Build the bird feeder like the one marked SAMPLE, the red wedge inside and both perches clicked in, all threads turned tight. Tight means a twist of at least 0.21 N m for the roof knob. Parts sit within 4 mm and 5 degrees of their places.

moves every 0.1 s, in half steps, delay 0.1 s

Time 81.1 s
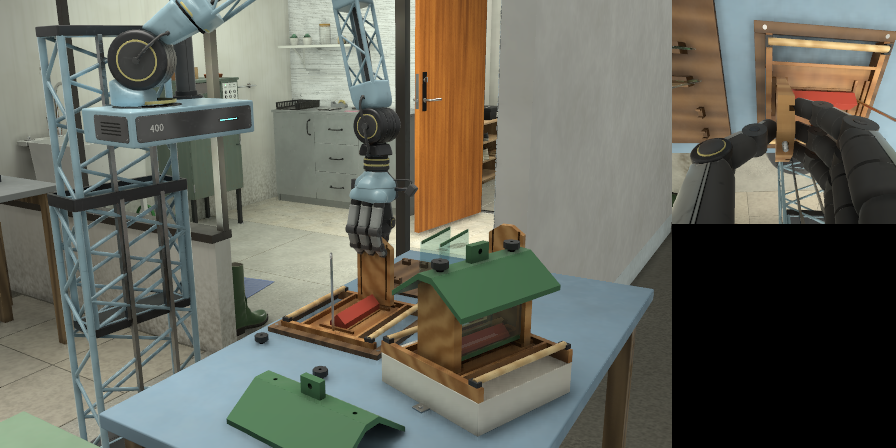C515 R523616635498600495445494417012t500482674i530516678m500516677r470516677e492437662

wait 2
R500504500
R500508500
R500512500
R499512499t500527487i500482493
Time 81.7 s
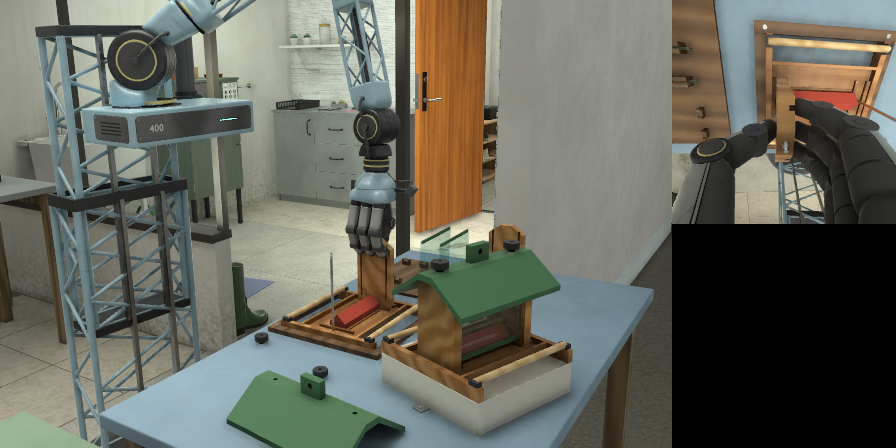C515 R523617635498600495445494417012t500482674i530516678m500516677r470516677e493438661

R499510499
R500508500
R501506499
hold
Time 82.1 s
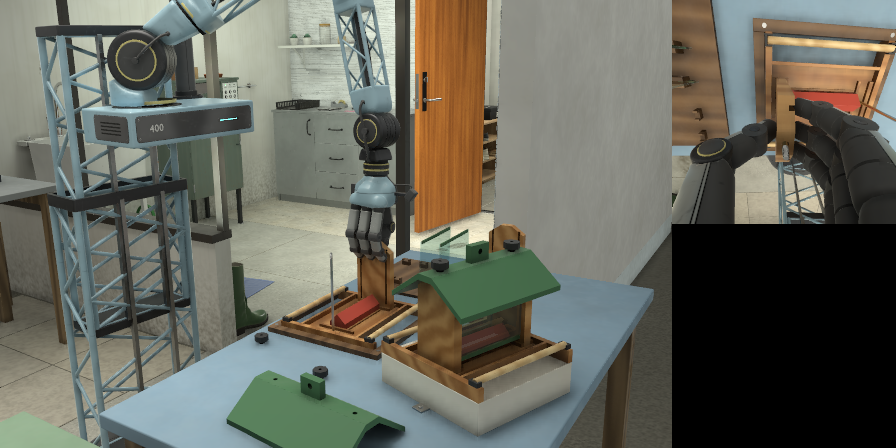C515 R522619635498600495445494417012t500481674i530516678m500516677r470516677e494439661

R500500500
hold
R500500500
hold
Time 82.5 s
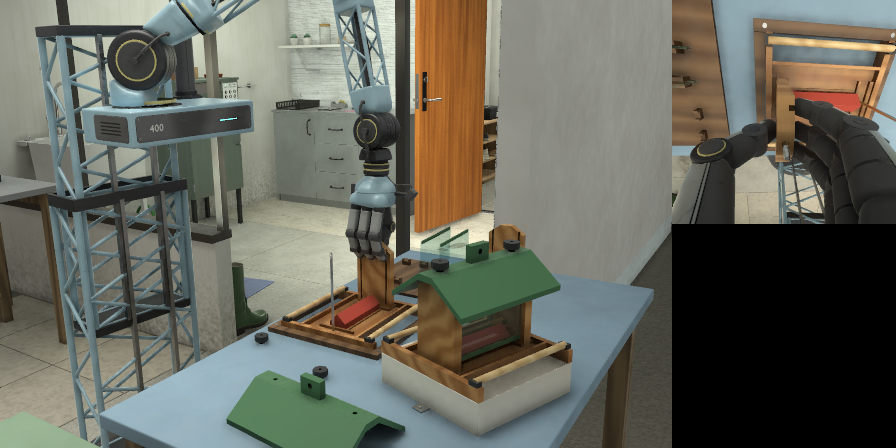C515 R523618635498600495445494417012t500481674i530516678m500516677r470516677e494439661

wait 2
Rt500517493i500489496m500489496r500490496
R501498499t500503499i500498499m500498499r500498499
Rt500499500i500501500m500501500r500501500
hold
Rt500500499i500501500m500501500r500501500
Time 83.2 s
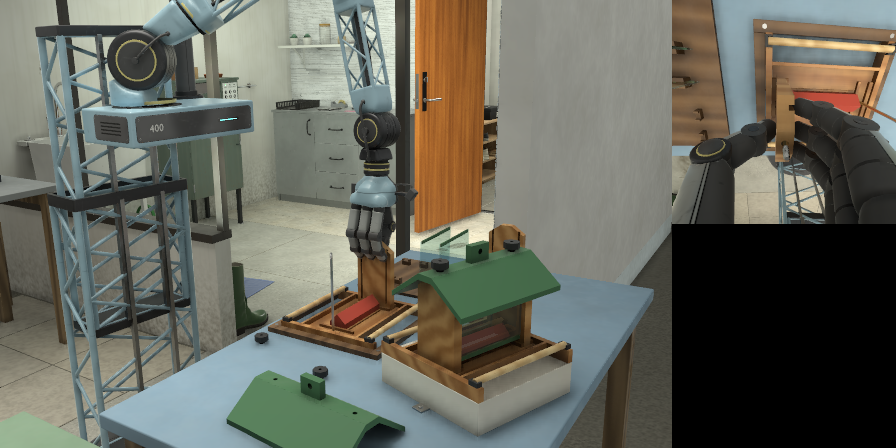C515 R523618635498600495445494417015t500480675i530517678m500517678r470518678e494439661

R497498500t500499500
R497486500t500497500i500504500m500504500r500504500
R500470500t500491501i500509500m500509500r500509500
R500456500t500489501i500510500m500509500r500509500
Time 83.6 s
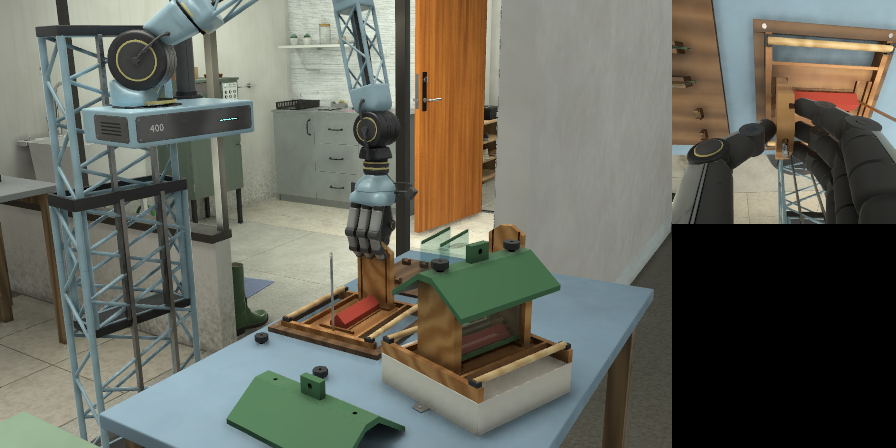C515 R523617635498600495445494417020t500477675i530520678m500520678r470520678e493438661

R499450501t500493500i500507500m500507500r500507500
R501448501t500496500
R501450501t500499500
R507454501
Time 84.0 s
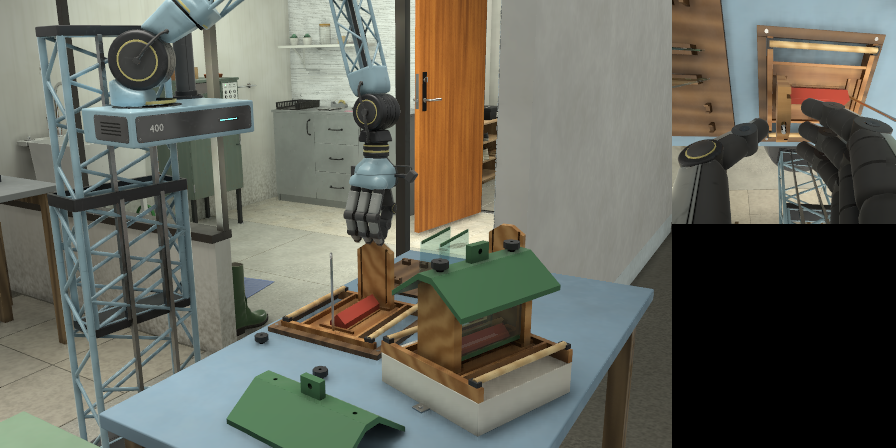C515 R523607635498600495445494417036t500469675i530529678m500528678r470528678e488431664

R510458504
R514462506
R516466507
R523468509
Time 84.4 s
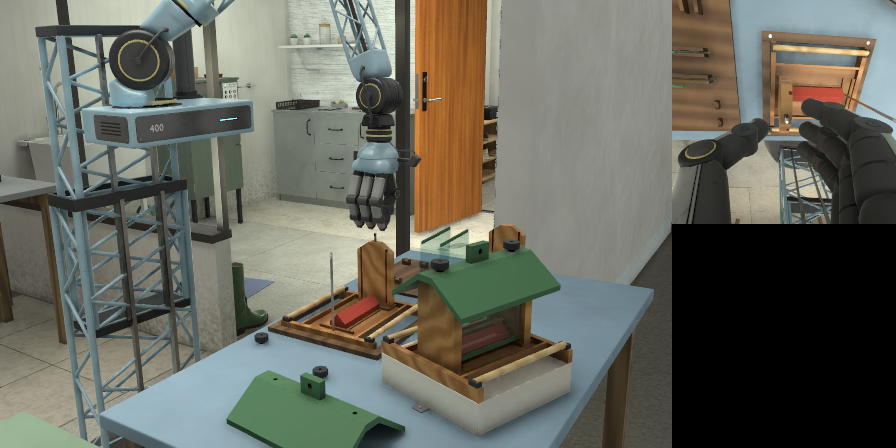C515 R525598636498600494445494417037t500469675i530529678m500529678r470529678e483426668

R525472511
R528476512
R532480513500500497500
R534486514499500493500
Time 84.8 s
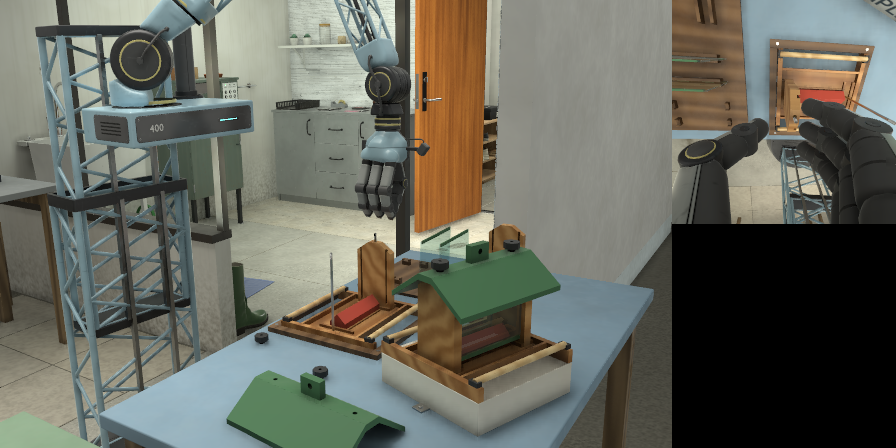C515 R530593638498600494445494417037t500469675i530529678m500529678r470529678e481424672

R535490516499500487500
R538494519497500480500
R542496517496500473500
R542500520495500466500
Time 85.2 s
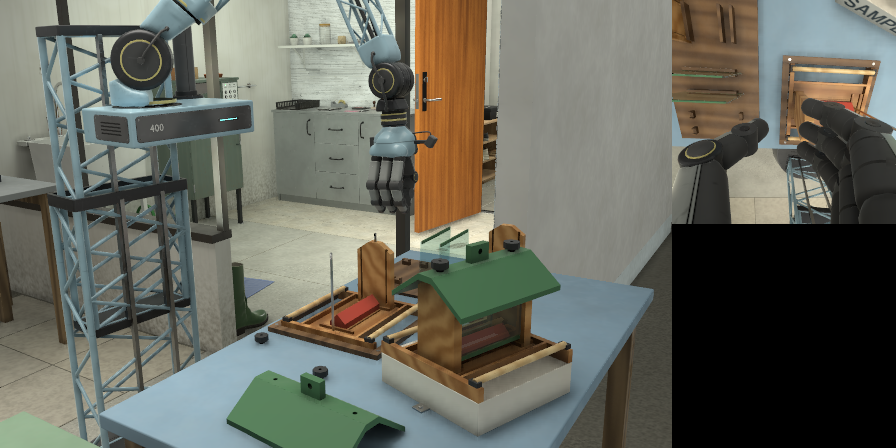C515 R538591641508599493445499417037t500469675i530529678m500529678r470529678e480422673

R542504520495500460500
R541510519496500459500
R541510516496500459500e509504410
R549512522497500458500e520520418
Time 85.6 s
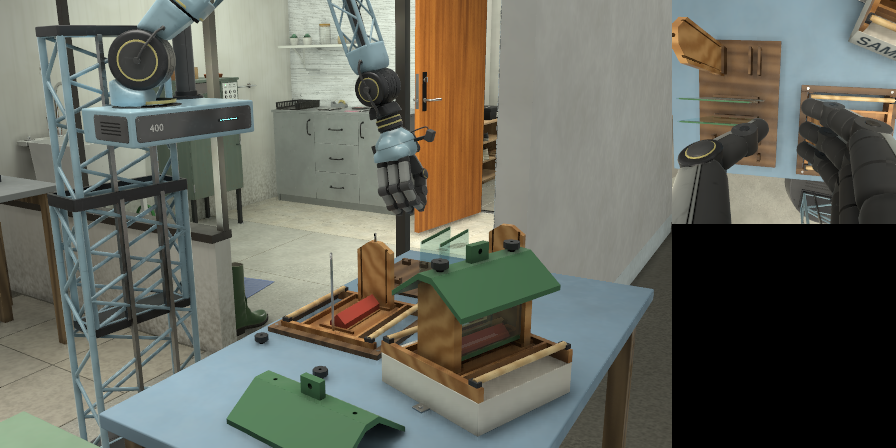C515 R547592645533594490445510417037t500469676i530529678m500529678r470529678e479420665

R565518534499498456500e534540430
R580524539500498463500e544554451
R592528539504498479500e545556483
R600528542506498492500e541552513
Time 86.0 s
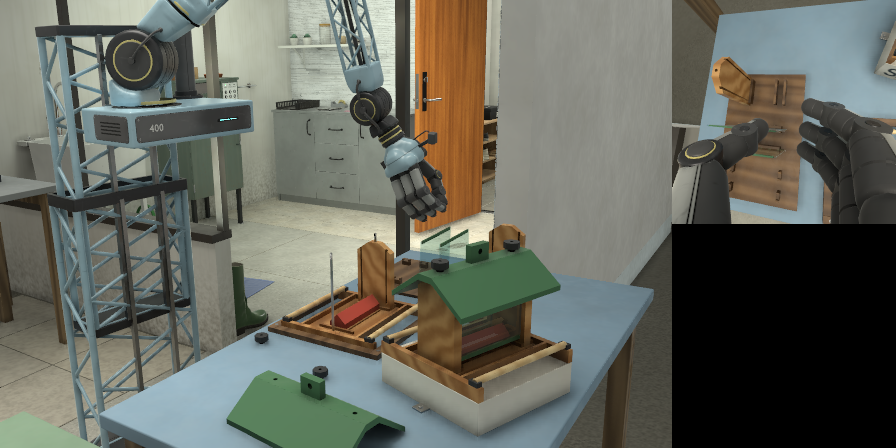C515 R562595651556582489450523416037t500469676i530529678m500529678r470529678e485427653

R604528543507498501500e539552537
R594526539506498511500e532546567
R576520529503498523500
R559514526503498531500
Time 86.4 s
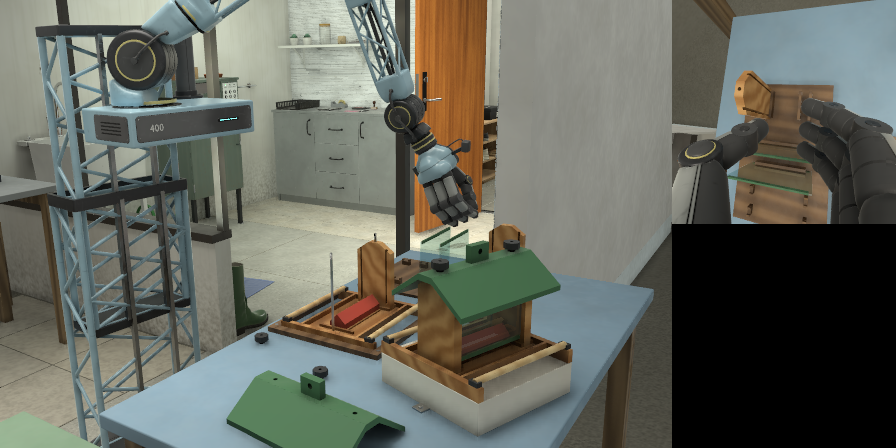C515 R581601659552585493450524417037t500469676i530529678m500529678r470529678e492437660

R555510524504500533500
R555510522504500535500e523562584
R551510520501500538500e531574554
R548510517500500540500e535582527
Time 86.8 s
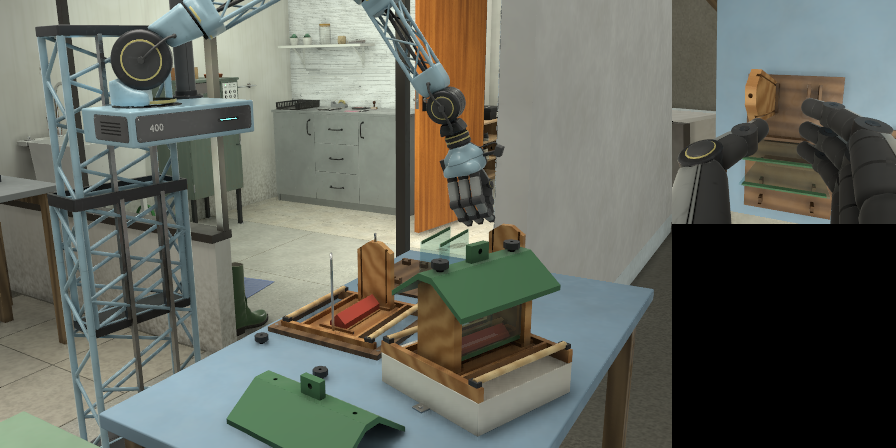C515 R592604664530595496446513417037t500469676i530529678m500529678r470529678e496447679

R548512517500500537500
R549512516500500534500
R545512517501500527500
R542512517501500521500
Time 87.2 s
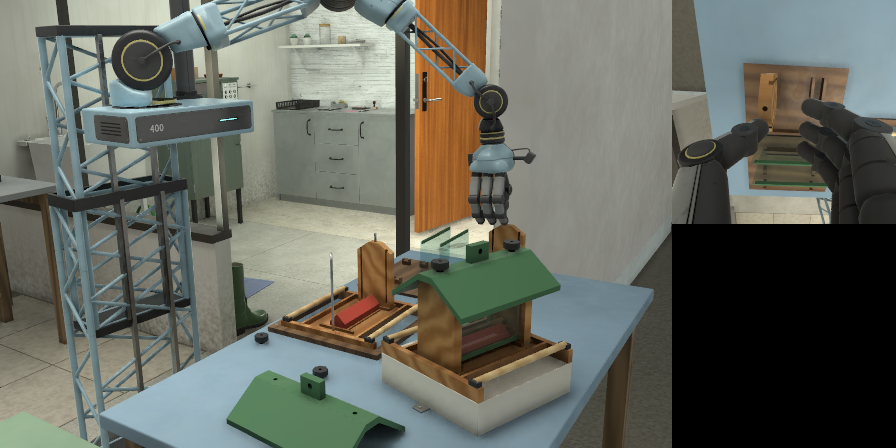C515 R601607667506600495444499417037t500469676i530529678m500529678r470529678e504465683

R535510513501500513500
R525508511
R514504506
hold
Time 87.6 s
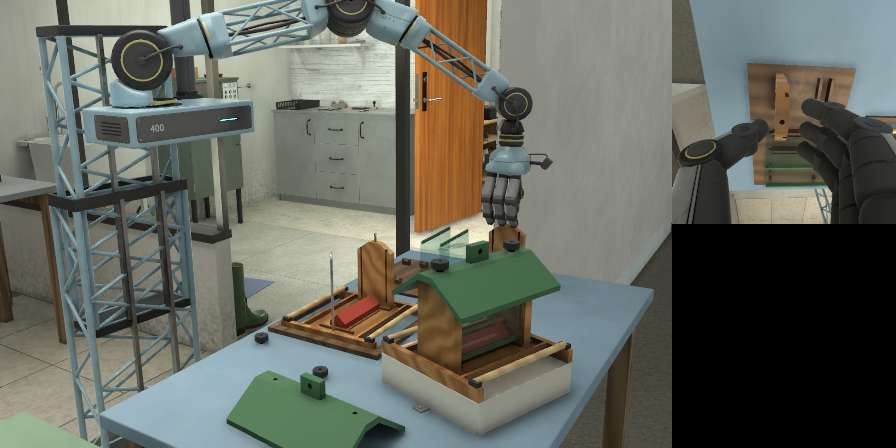C515 R607609670497600495445495417037t500469676i530529678m500529678r470529678e509480682

hold
R500498500
hold
hold
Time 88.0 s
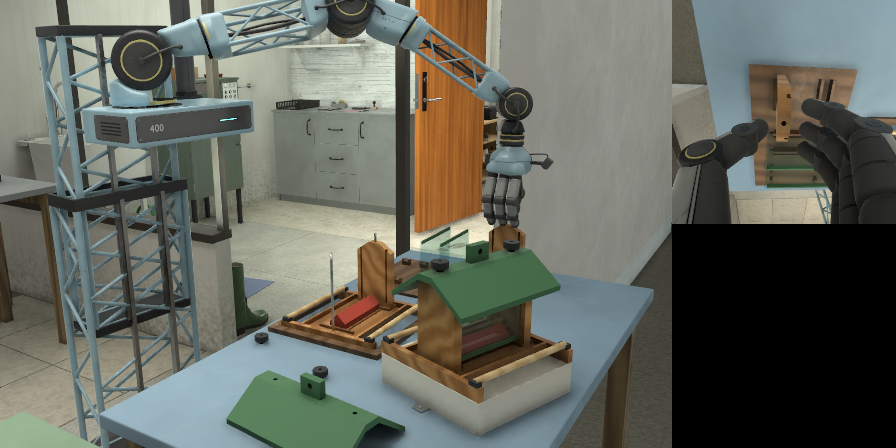C515 R607608670498600496444495417037t500469676i530529678m500529678r470529678e509480681

R500524500501500501500
R500546500
R499560499
R500546500
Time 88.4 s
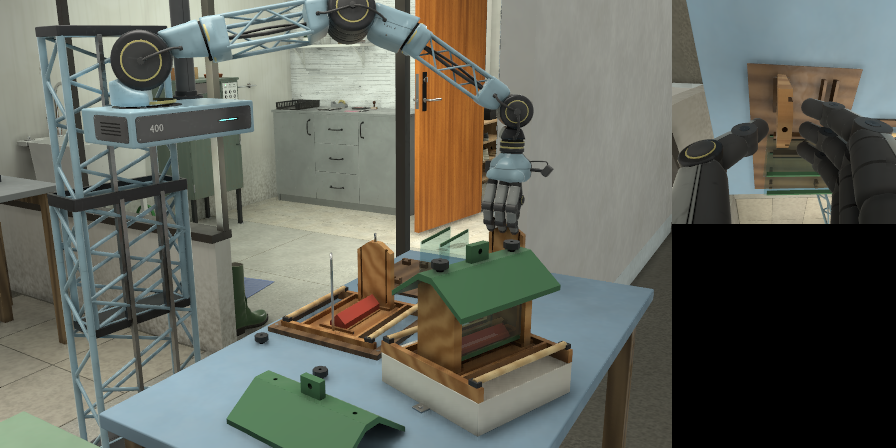C515 R607614670497600496445495417037t500469676i530529678m500529678r470529678e510484681

R497528500
R500510500
hold
hold
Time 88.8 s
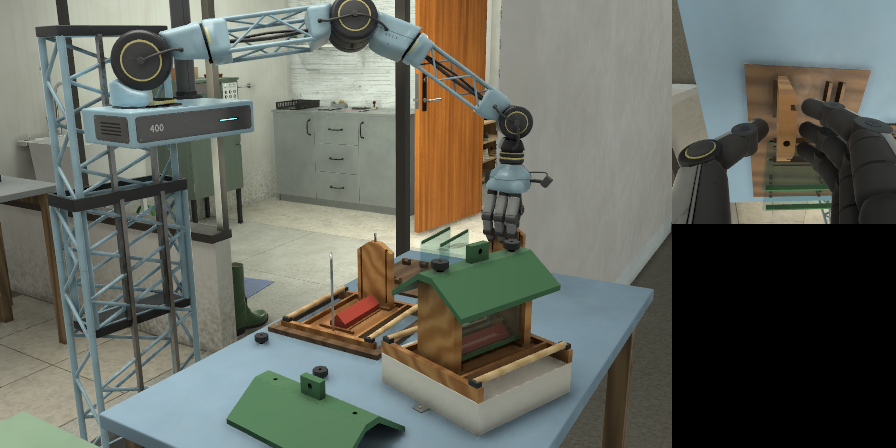C515 R607620670497600496444495417037t500469676i530529678m500529678r470529678e510489680

hold
Rt500503500i500496500m500497500r500497500
Rt500506500i500493500m500494500r500494500
Rt500509500i500490500m500490500r500491500
Rt500511500i500489500m500489500r500489500
Rt500510500i500495500m500490500r500490500
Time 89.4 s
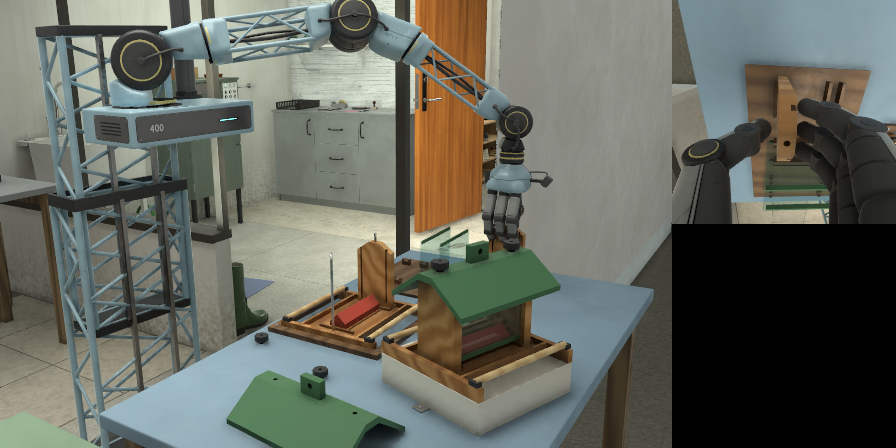C515 R607619670497600496444495417027t500474676i530523678m500524678r470524678e510489680

Rt500504500i500495500m500495500r500495500
Rt500501500i500499500m500500499r500501500
Rt500511495i500493497m500494497r500495497
Rt500522489i500488495m500489495r500489495
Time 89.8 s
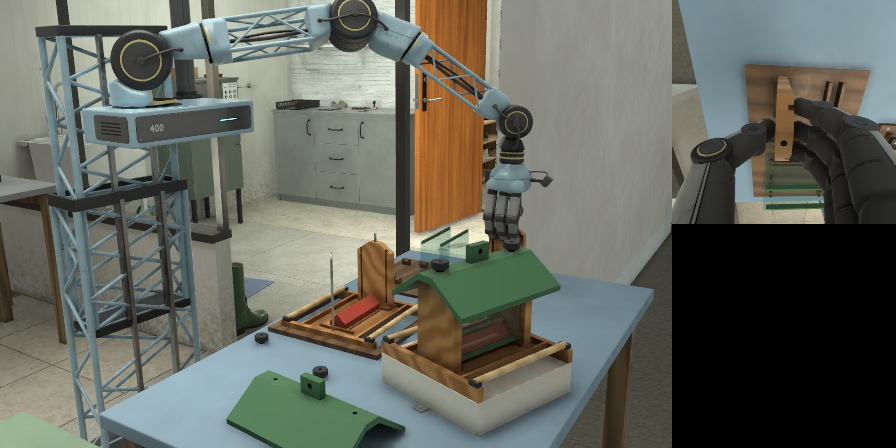C515 R607619670497600496445495417015t500479676i530517679m500518678r470518678e510489680

Rt500528486i500485494m500485494r500485494
R500484500t500529485i500484493m500484494r500485494
R500462500t500529485i500483493r500484494
R500444500m500484494
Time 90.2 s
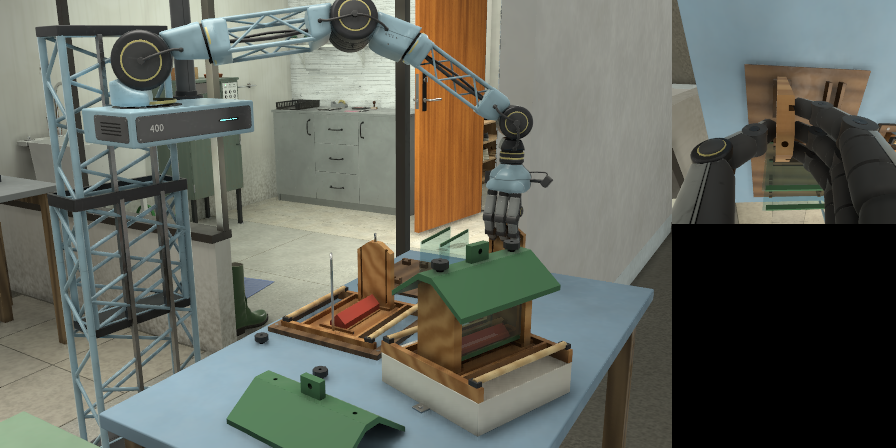C515 R607619670497600496444495417012t500481675i530516678m500516677r470517677e510488680

R499442499
R499456499
R500478500
hold
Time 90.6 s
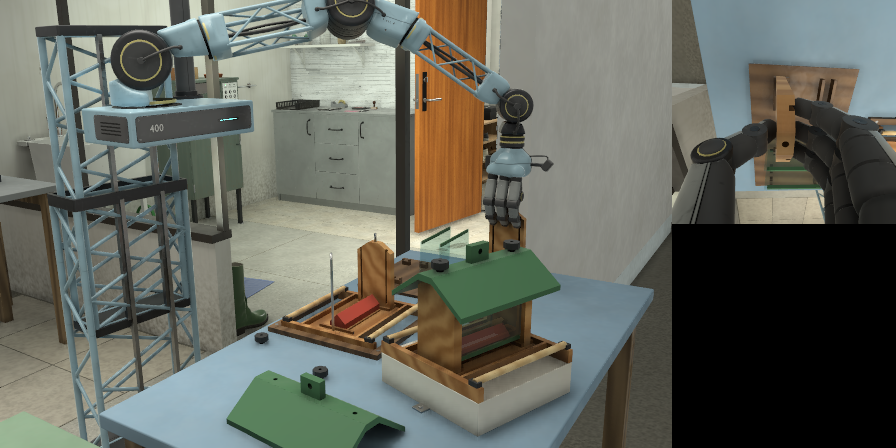C515 R607609670498600496445496417012t500481675i530516678m500516677r470517677e509481681

hold
hold
R483484489500490500500
R463470477500478500500
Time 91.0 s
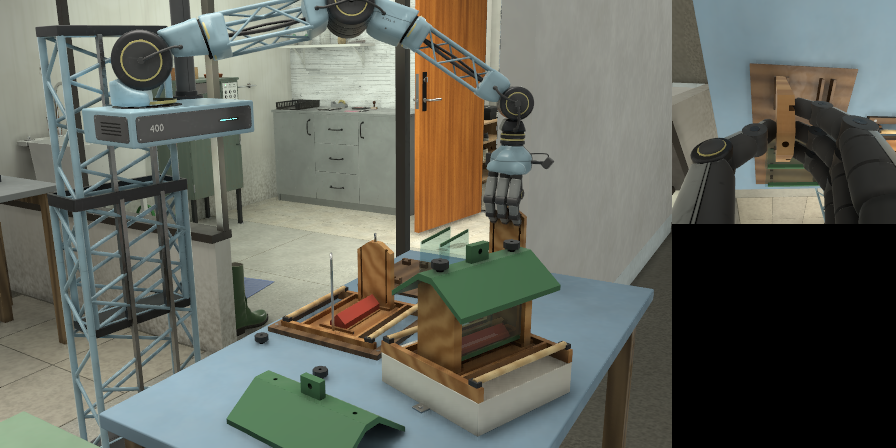C515 R607608670497600496445495417012t500481675i530516678m500516677r470517677e509480681

R438456460500462500500
R420454447500450500500
R411454439500440500500
R407456440499434501500
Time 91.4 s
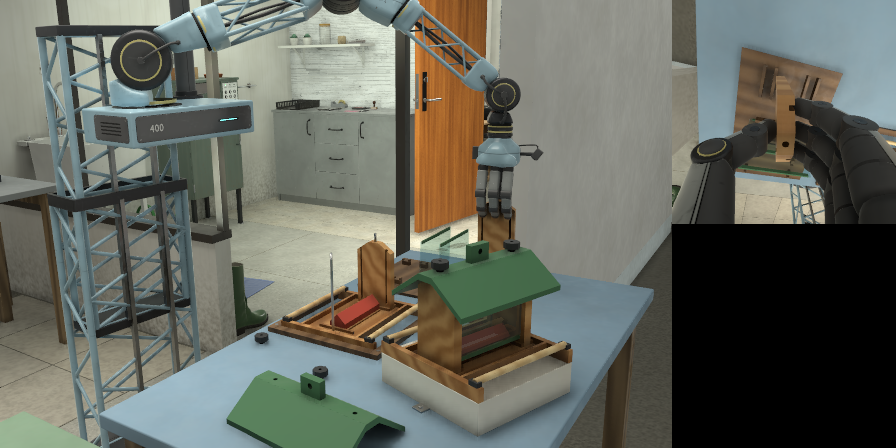C515 R597601663499600496465495406012t500482675i530516678m500516677r470517677e504464678

R407458440499428501500
R407460440499426501500
R410462440500424503500
R413462443500424503500
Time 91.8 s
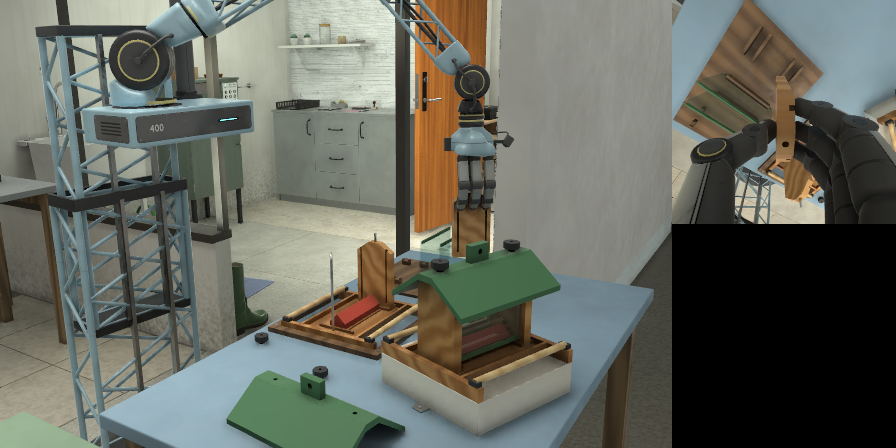C515 R579593651502600495514494401012t500482675i530516678m500516677r470517677e495442668

R417462444500424503500
R417464444499424501500
R417466444499424501500
R418466446500424503500
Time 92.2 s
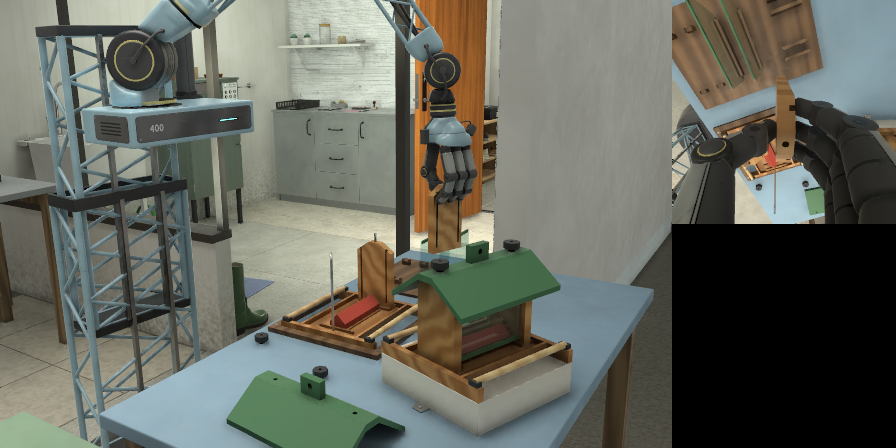C515 R562586640505600495562493422012t500482675i530516678m500516677r470517677e485427653

R418466446500424503500
R421466446501424501500
R421466449501426501500
R424466449500428500500
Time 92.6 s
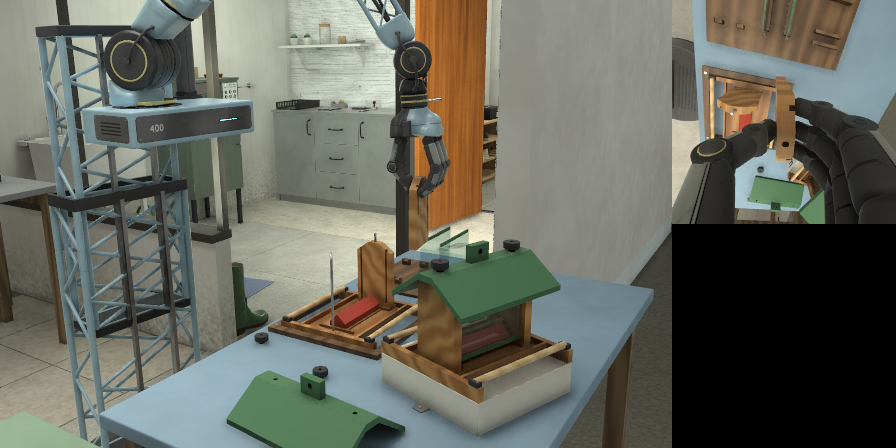C515 R546579629507600497593493465012t500482675i530516678m500516677r470517677e472416638

R425468450500432500500
R430470451501436501500
R431472453500440503500
R431472453500442503500
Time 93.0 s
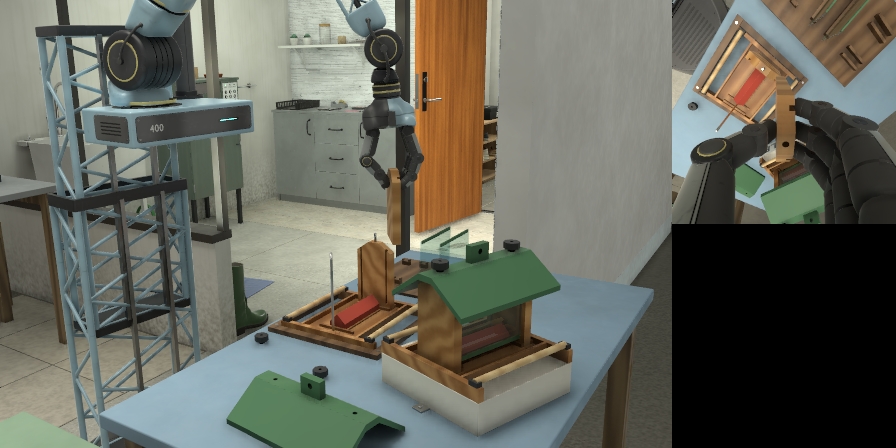C515 R531572619508600500599492512012t500482675i530516678m500516677r470517677e458409624

R430472454501442501500e435472466
R427472451501444501500e438472480
R424474449500444500500e441472491
R420480447500446500500e442476487
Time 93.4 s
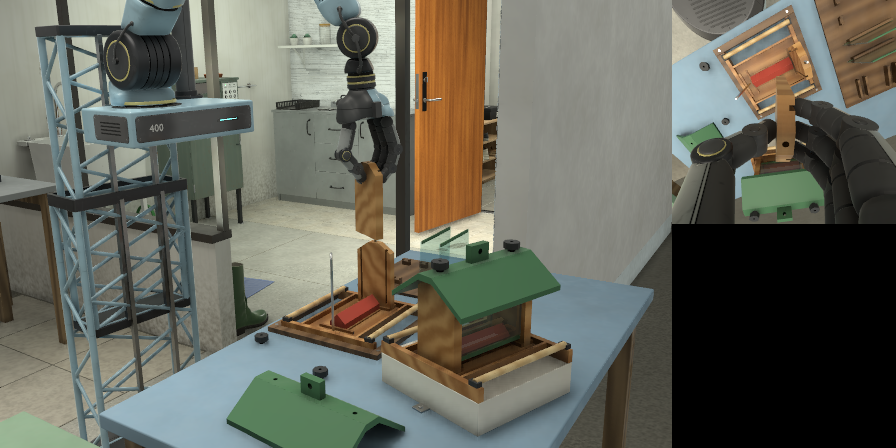C515 R517567610507600503586492550012t500482675i530516678m500516677r470517677e444403616

R416492443500448500500e444486471
R424510449501454501500
R452530466500466503500
R480536486499480501500
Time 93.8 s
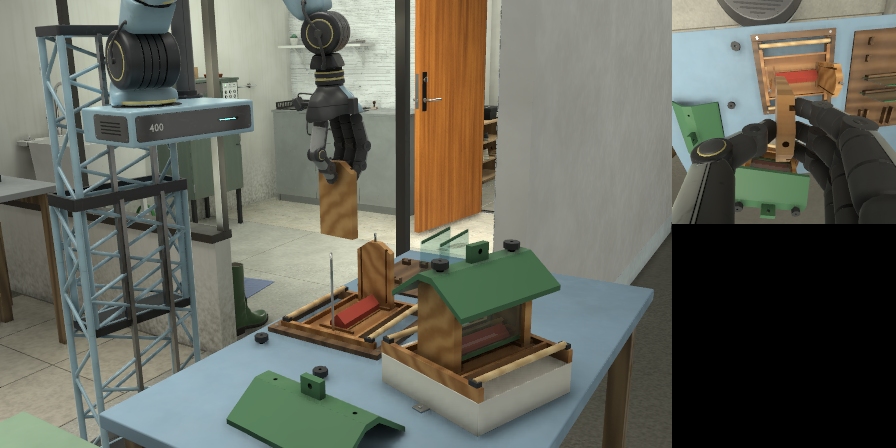C515 R501565599507600505563492577012t500482675i530516678m500516677r470517677e433400611

R499524499
hold
Rt500528486r500483493
R499498499
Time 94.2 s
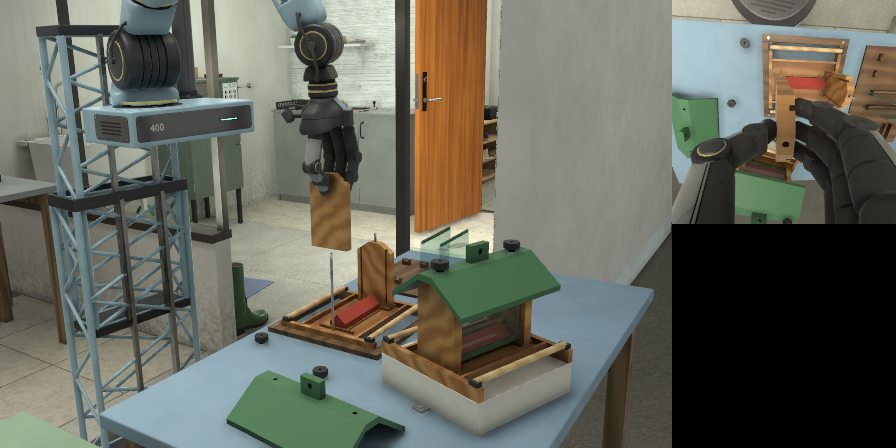C515 R498570597506600505556493583012t500482675i530516678m500516677r470517677e434402607

hold
R500502500
R500506497503500500500
R500510497
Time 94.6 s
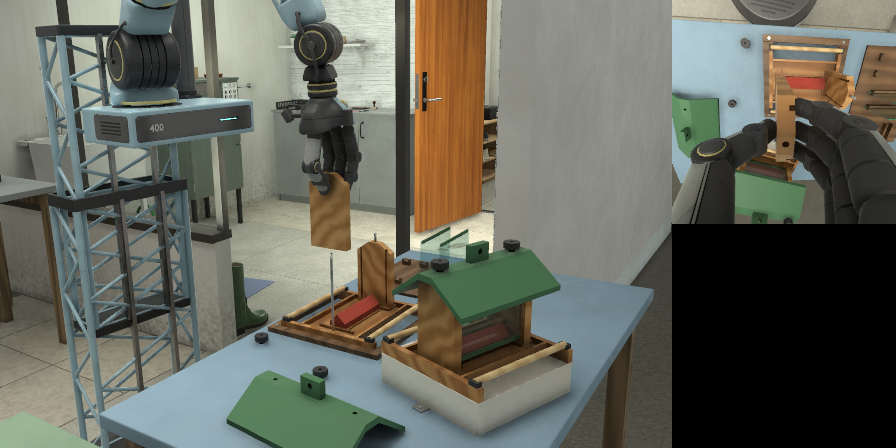C515 R498570597506600504556493583012t500482675i530516678m500516677r470517677e434402607

R500512497
R500512500
R500510500
R500510500
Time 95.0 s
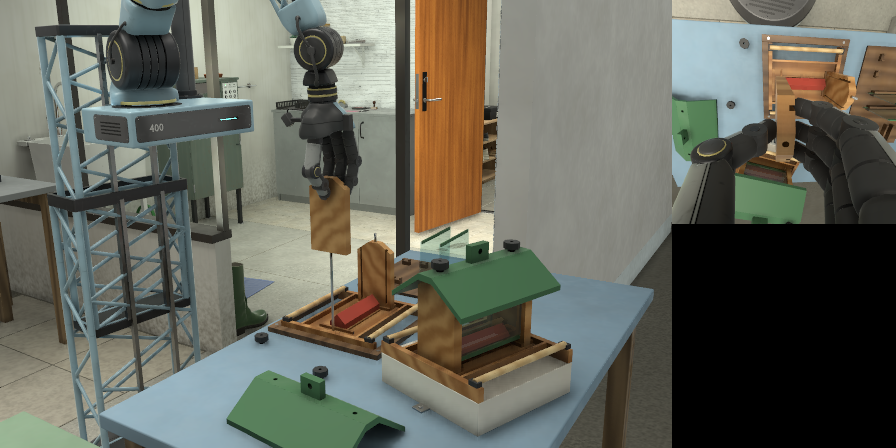C515 R498572596506600506556492582012t500482675i530516678m500516677r470517677e436404605

R499510499
R499510501
R500508500
R500506500
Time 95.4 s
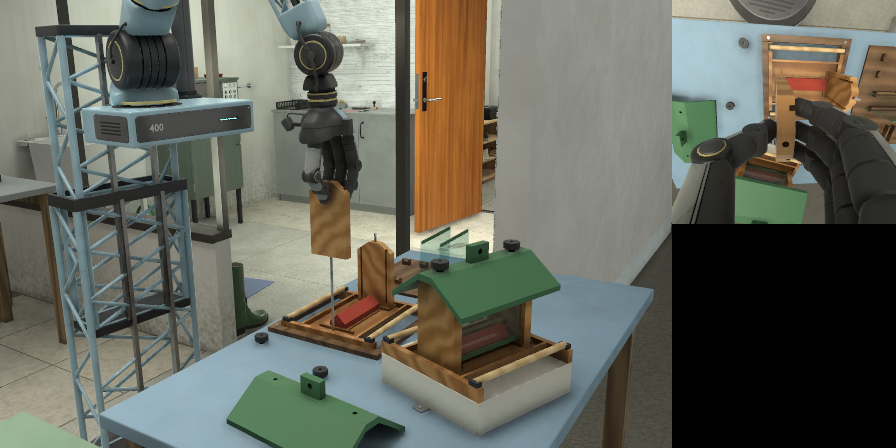C515 R498575596506600506556492582012t500482675i530516678m500516677r470517677e437405604

hold
hold
hold
R500522500
R500548500
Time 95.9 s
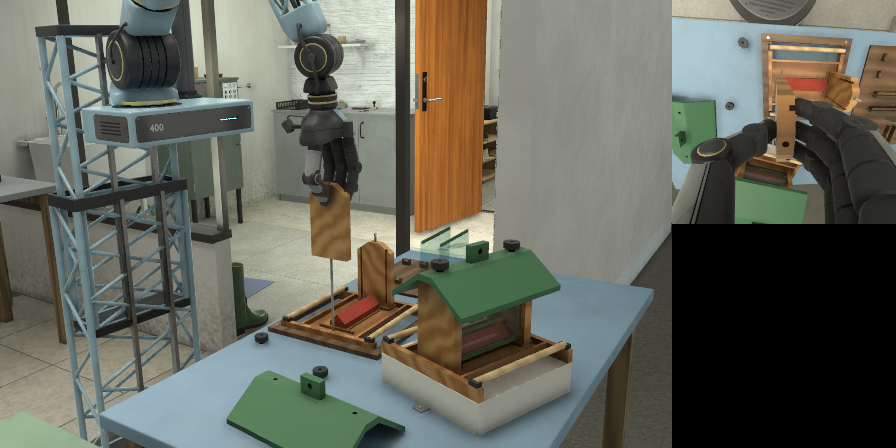C515 R498575596506600506556492582012t500482675i530516678m500516677r470517677e438406604

R500576500
R500586500
R499594501
R500594500
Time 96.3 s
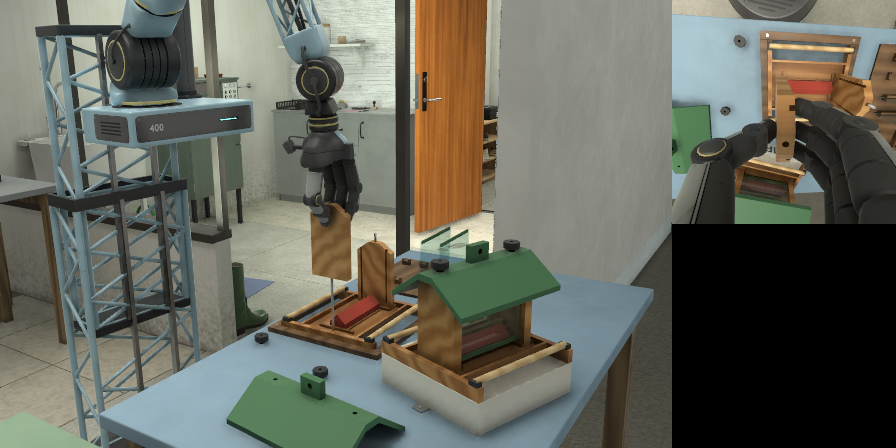C515 R498591596505600506556492582012t500482675i530516678m500516677r470517677e451417598

R500594500
R500590500
R499574501
R499554501
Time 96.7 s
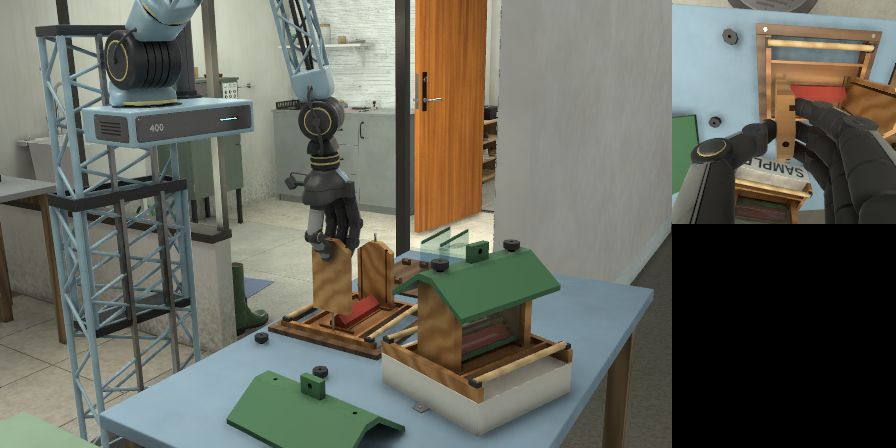C515 R498608597505600506556492582012t500482675i530516678m500516677r470517677e461428595

R499528499
hold
hold
hold
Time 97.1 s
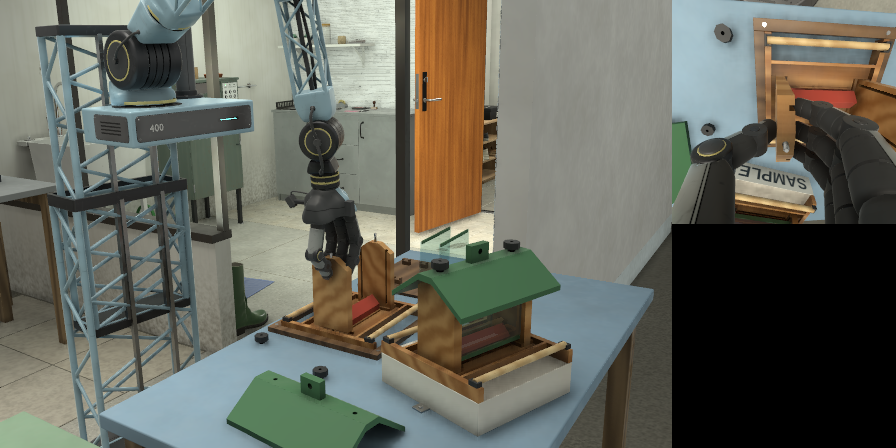C515 R498615597506600506556492582012t500482675i530516678m500516677r470517677e467434594

hold
R500500500
R500504500
R501508501
R500512500
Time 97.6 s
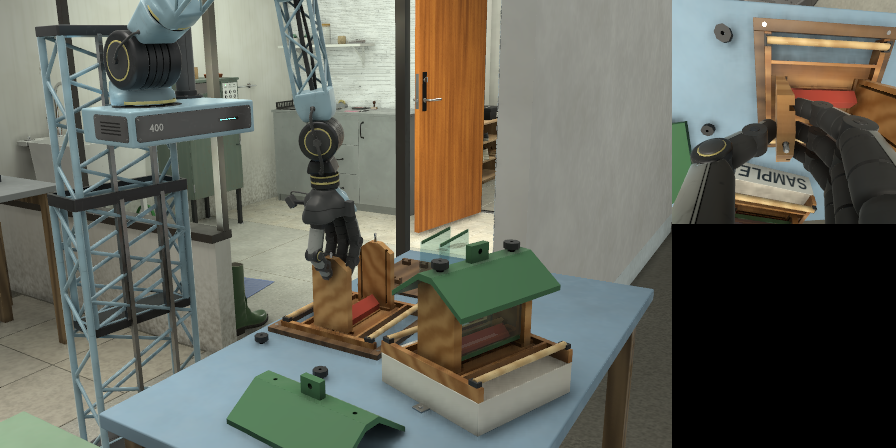C515 R498616597506600506556492582012t500482675i530516678m500516677r470517677e468434594

R500512500
R500498500
hold
hold
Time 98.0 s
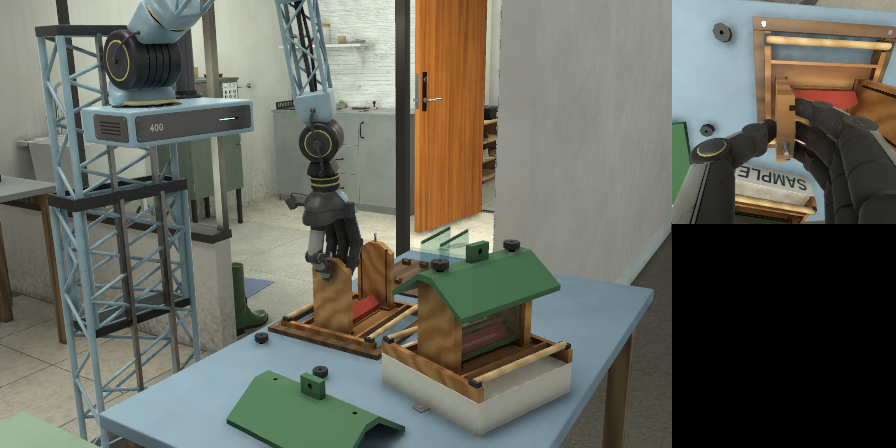C515 R499616597506600506556492582012t500481675i530516678m500516677r470517677e468434594

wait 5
R500498500
R500500500
R500504500
R499508501
R500512500
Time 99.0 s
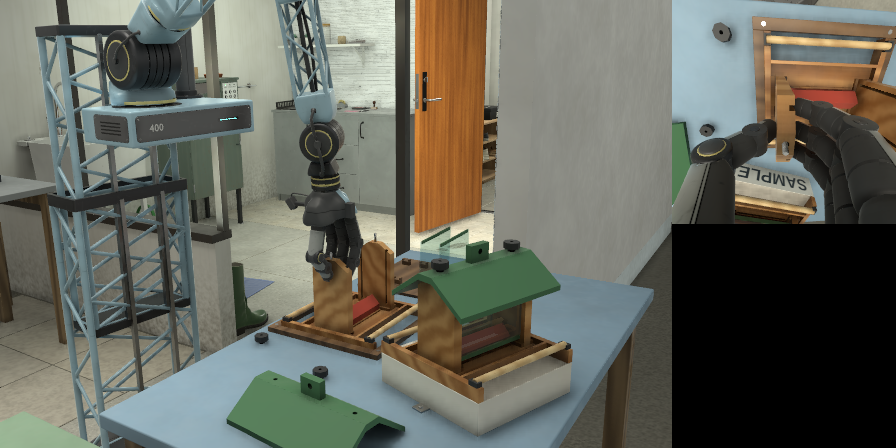C515 R499617597506600506556492582012t500482675i530516678m500516677r470517677e468435594

R500500500
hold
hold
hold
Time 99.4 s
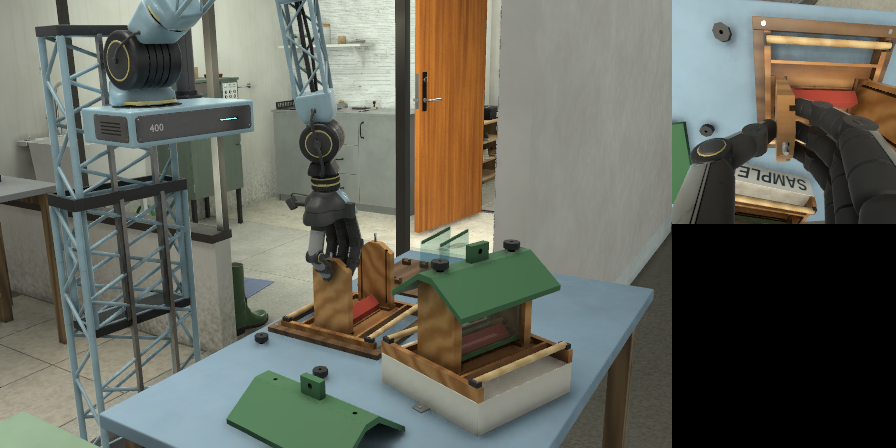C515 R499617597506600506556492582012t500482675i530516678m500516677r470517677e468435594

hold
R500500500
hold
R499498499
hold
R499502499
R500506500
R500508500
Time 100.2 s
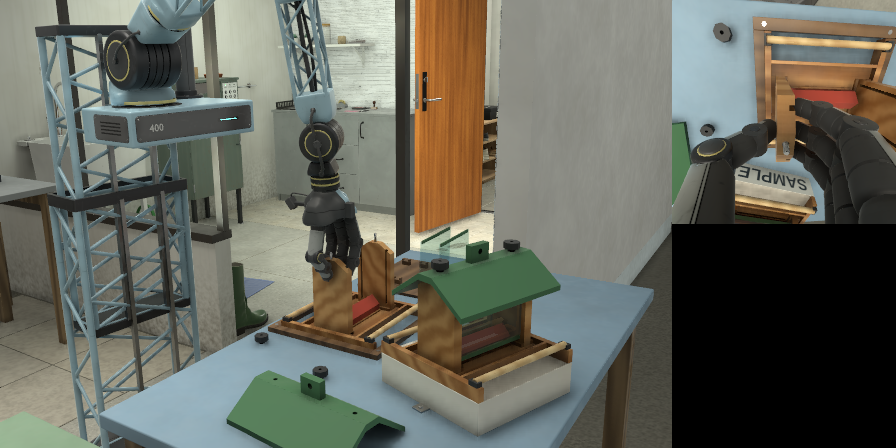C515 R498617597506600506556492582012t500482675i530516678m500516677r470517677e468435594

R500508500
R499508499
R500508500
hold
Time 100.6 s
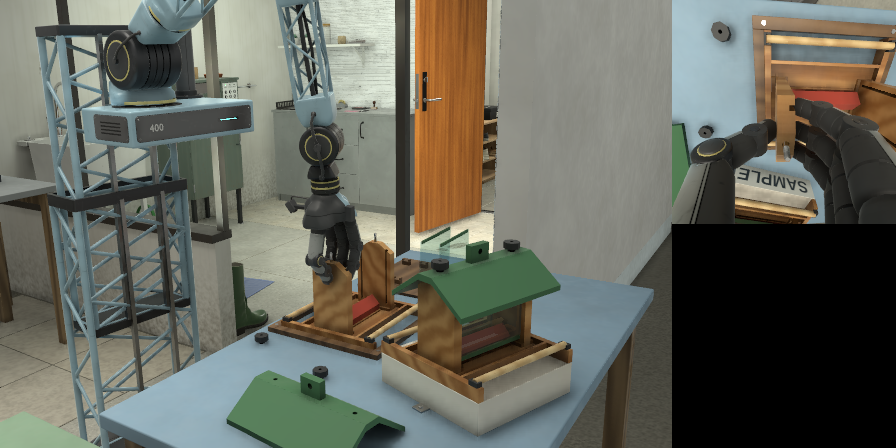C515 R498619597506600506556492582012t500482675i530516678m500516677r470517677e469436594

R500500500
hold
hold
hold
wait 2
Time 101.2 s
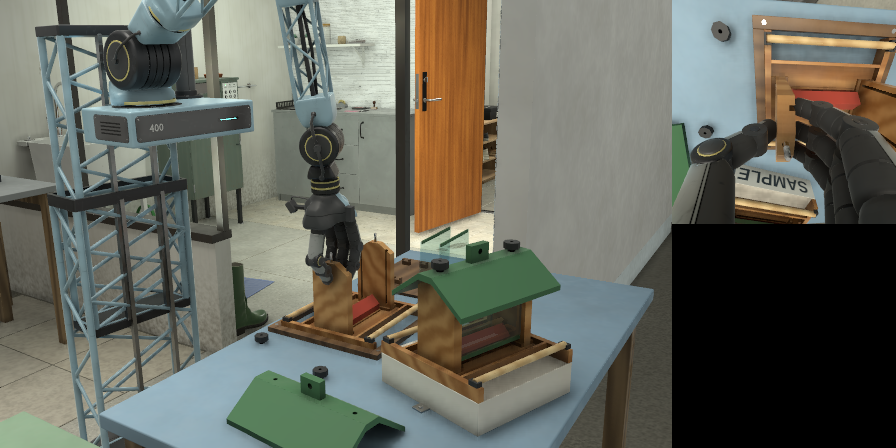C515 R498618597506600506556492582012t500482675i530516678m500516677r470517677e469436594

R499498501t500526487i500485494m500485495r500486495
Rt500512495i500493498m500493498r500493498
Rt500499500i500500501m500499500r500499500
Ri500501500m500501500r500500499
Rr500501500
R500498500t500500499i500501499m500501499
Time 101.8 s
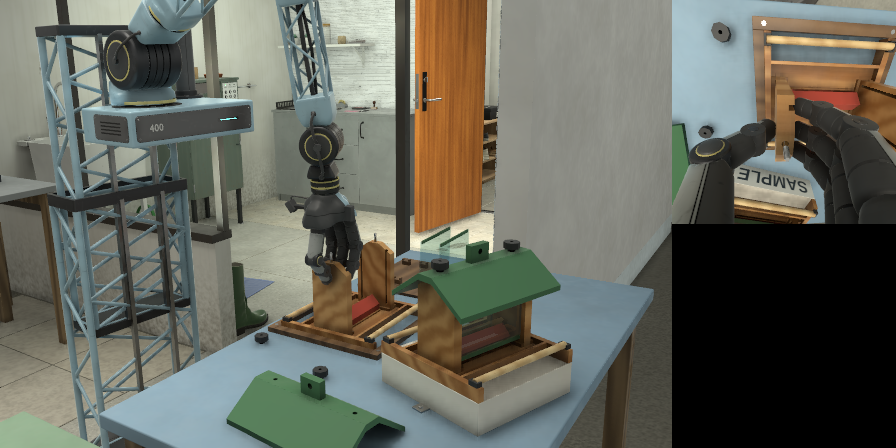C515 R498618597506600506556492582016t500479675i530518678m500518678r470518678e469436594

R500486500t500499500i500502500m500502500r500502500
R500472500t500498499i500502499m500502499r500503499
R499456499499500499500m500502500
R500450500t500499500i500502500m500502500r500502500
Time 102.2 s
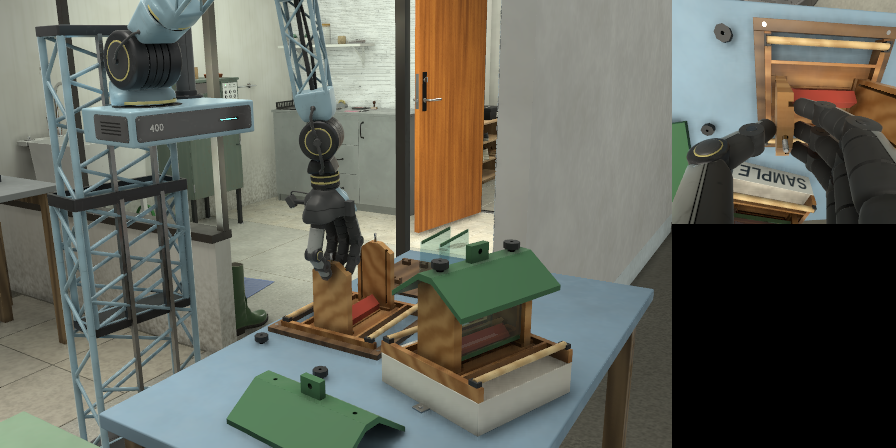C515 R498615597506600506556492582019t500478675i530519678m500520677r470520677e467434594

R501446501i500502501
R501448504t500499501i500502501m500502501r500501501
R504452507t500499501
R508454509t500499501i500501500
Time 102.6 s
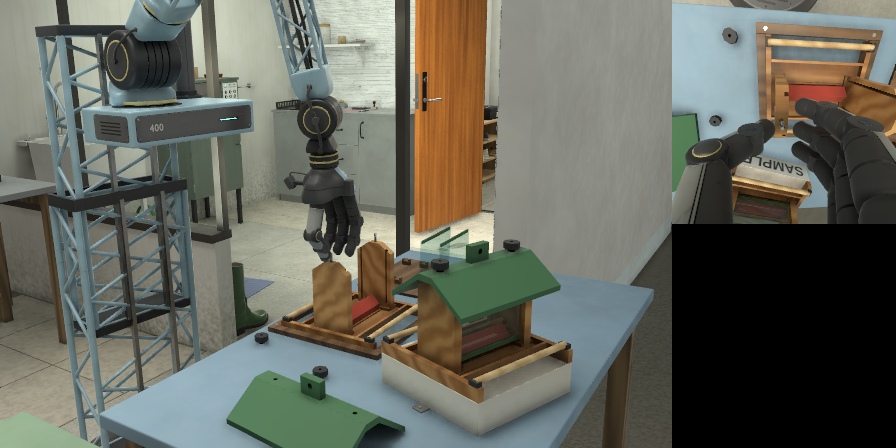C515 R498604597506600505556492583022t500477675i530521678m500521678r470522678e460425597

R511458514t500499501
R514462517
R517466523499500501500
R518470524
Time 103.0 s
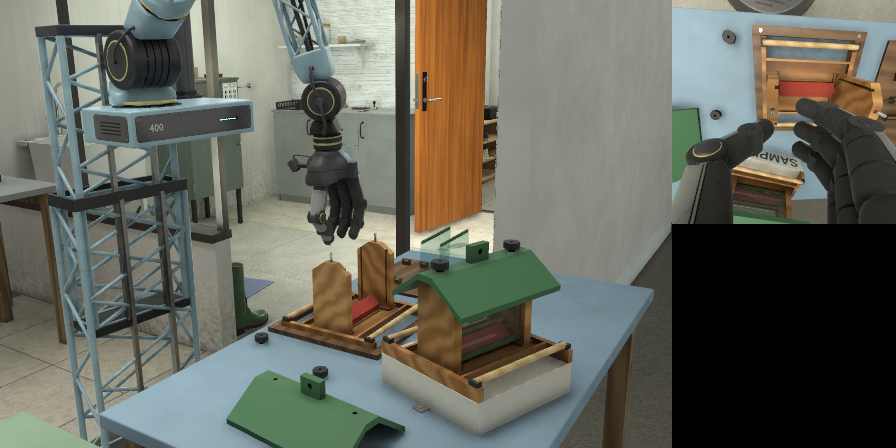C515 R501595600506600505556493583024t500475676i530522678m500522678r470522678e455417602

R521474530499500501500
R524478533499500501500
R527484536497500503500
R529488538496500501500
